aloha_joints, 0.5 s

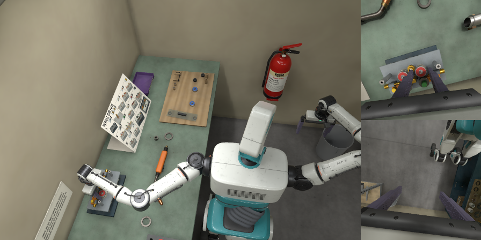R joints -16 128 24 112 -55 81 -148, 382 -336 219, 0 0 -100, 0 100 0, 128. L joints 89 138 -84 68 89 -96 12, -88 750 107, 0 0 -100, -99 13 0, 51. Torso joints 306. Base. Camera -568 110 1600, 55 16 -82, 18 -98 -7
[1.548, 2.416, -1.460, 1.185, 1.550, -1.667, 0.210, 0.40, -0.277, 2.227, 0.426, 1.952, -0.957, 1.412, -2.576, 1.00, 0.306, 0.000, 0.000, 0.000]

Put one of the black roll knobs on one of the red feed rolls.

[1.523, 2.428, -1.423, 1.206, 1.562, -1.693, 0.220, 0.38, -0.277, 2.226, 0.425, 1.952, -0.957, 1.413, -2.577, 1.00, 0.306, 0.000, 0.000, 0.000]
